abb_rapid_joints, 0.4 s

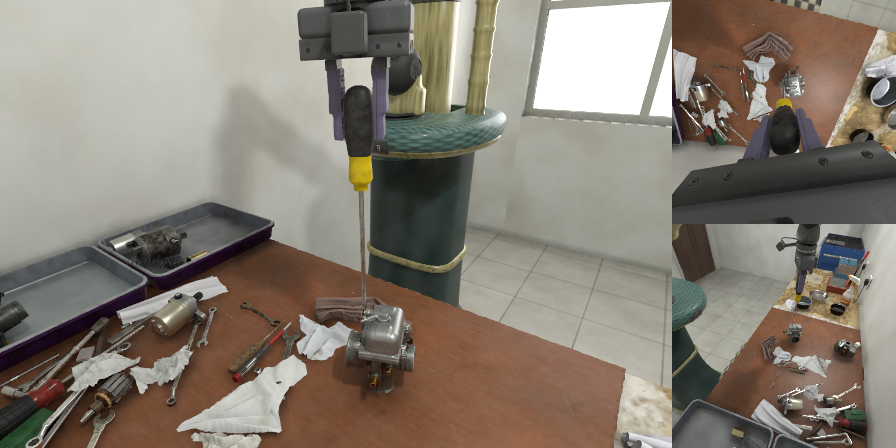R joints 6 47 58 81 -39 73 -149, 555 241 352, -1 3 -100, -39 92 3, 33. Torso joints 724. Camera 925 499 437, -71 -57 -41, -61 79 -3
MoveAbsJ [6.4,47.2,58.4,81.3,-39.3,72.9,-148.8], vmax, fine, tool0;
g_MoveTo 33.1;
Set_torso [724.5];

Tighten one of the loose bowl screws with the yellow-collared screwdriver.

MoveAbsJ [4.9,46.2,54.6,81.1,-36.6,71.4,-136.0], vmax, fine, tool0;
g_MoveTo 23.5;
